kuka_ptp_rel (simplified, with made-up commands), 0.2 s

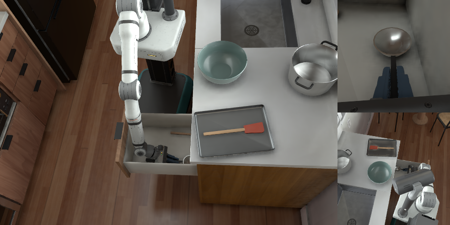R joints -13 111 49 85 56 13, 548 301 29, -7 83 -55, 97 18 15, 10. Torso joints 570. Camera 1114 599 1696, -45 -22 -87, -26 96 -11

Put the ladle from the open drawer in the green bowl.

PTP_REL {A1 -0.10, A2 -4.75, A3 7.25, A4 1.15, A5 -0.90, A6 -2.22}
GRIP(0.4)
